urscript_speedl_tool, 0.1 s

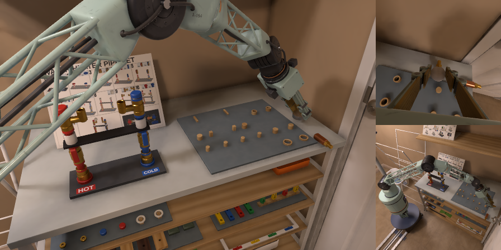R 408 553 905, 56 79 27, 45 -2 -89, 48. Base. Camera 623, -2 55 83, 100 4 0

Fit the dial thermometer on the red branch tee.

speedl(in_tool([-0.076, -0.019, -0.220, 0.03, -0.35, 0.03]), a=5)
rq_move(200)
set_base([0.000, 0.000, 0.00])
